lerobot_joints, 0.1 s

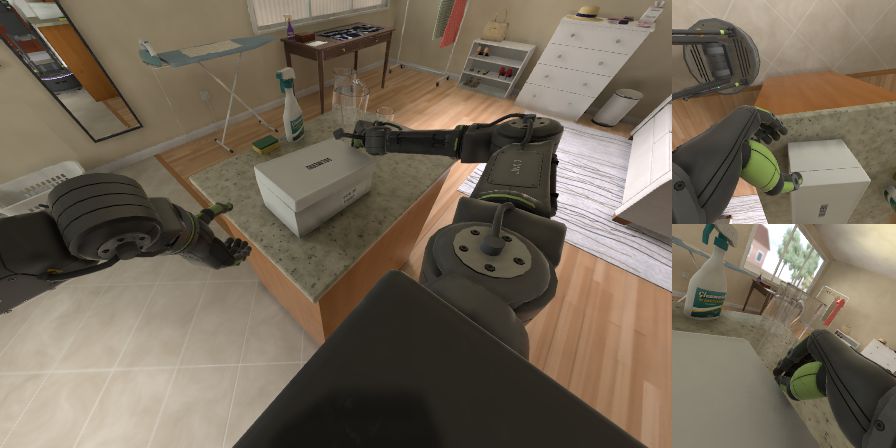R joints 79 87 -97 93 17 -45 102, 514 -625 106, 44 -21 -87, 56 -70 45, 0, tips 15 41 124, 21 51 126, 4 49 125, -12 51 122, -27 53 110. L joints 93 14 -84 113 -104 75 43, 414 -118 196, 49 -76 -42, 22 -37 91, 58, tips 15 -10 124, 21 -84 125, 4 -83 125, -12 -84 122, -27 -86 109. Torso joints 463. Camera 75 -60 533, 44 -47 -77, -73 -68 0
{"right_j1.pos": 79.1, "right_j2.pos": 86.6, "right_j3.pos": -96.6, "right_j4.pos": 93.4, "right_j5.pos": 16.8, "right_j6.pos": -44.7, "right_j7.pos": 101.7, "right_grip.pos": 0, "right_thumb_x.pos": 14.7, "right_thumb_y.pos": 41.4, "right_thumb_z.pos": 124.0, "right_index_x.pos": 21.4, "right_index_y.pos": 51.2, "right_index_z.pos": 125.5, "right_middle_x.pos": 3.8, "right_middle_y.pos": 49.2, "right_middle_z.pos": 124.9, "right_ring_x.pos": -12.4, "right_ring_y.pos": 51.3, "right_ring_z.pos": 122.0, "right_little_x.pos": -27.3, "right_little_y.pos": 52.7, "right_little_z.pos": 109.5, "left_j1.pos": 92.8, "left_j2.pos": 14.2, "left_j3.pos": -83.5, "left_j4.pos": 112.9, "left_j5.pos": -104.3, "left_j6.pos": 75.3, "left_j7.pos": 43.2, "left_grip.pos": 61, "left_thumb_x.pos": 14.8, "left_thumb_y.pos": -10.0, "left_thumb_z.pos": 123.9, "left_index_x.pos": 20.8, "left_index_y.pos": -83.9, "left_index_z.pos": 125.3, "left_middle_x.pos": 3.7, "left_middle_y.pos": -83.0, "left_middle_z.pos": 124.9, "left_ring_x.pos": -12.3, "left_ring_y.pos": -84.1, "left_ring_z.pos": 121.7, "left_little_x.pos": -27.0, "left_little_y.pos": -85.7, "left_little_z.pos": 109.3, "t1.pos": 462.7}

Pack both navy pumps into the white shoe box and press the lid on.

{"right_j1.pos": 79.0, "right_j2.pos": 86.3, "right_j3.pos": -96.4, "right_j4.pos": 94.5, "right_j5.pos": 16.7, "right_j6.pos": -46.0, "right_j7.pos": 102.0, "right_grip.pos": 0, "right_thumb_x.pos": 15.5, "right_thumb_y.pos": 44.7, "right_thumb_z.pos": 122.6, "right_index_x.pos": 21.1, "right_index_y.pos": 48.0, "right_index_z.pos": 124.6, "right_middle_x.pos": 3.9, "right_middle_y.pos": 48.2, "right_middle_z.pos": 124.2, "right_ring_x.pos": -12.4, "right_ring_y.pos": 51.3, "right_ring_z.pos": 122.0, "right_little_x.pos": -27.4, "right_little_y.pos": 53.4, "right_little_z.pos": 109.5, "left_j1.pos": 92.8, "left_j2.pos": 14.2, "left_j3.pos": -83.5, "left_j4.pos": 112.9, "left_j5.pos": -104.3, "left_j6.pos": 75.3, "left_j7.pos": 43.2, "left_grip.pos": 60, "left_thumb_x.pos": 14.7, "left_thumb_y.pos": -9.4, "left_thumb_z.pos": 124.0, "left_index_x.pos": 20.8, "left_index_y.pos": -83.7, "left_index_z.pos": 125.9, "left_middle_x.pos": 3.5, "left_middle_y.pos": -82.4, "left_middle_z.pos": 124.8, "left_ring_x.pos": -12.3, "left_ring_y.pos": -84.0, "left_ring_z.pos": 121.7, "left_little_x.pos": -27.0, "left_little_y.pos": -85.6, "left_little_z.pos": 109.3, "t1.pos": 462.7}
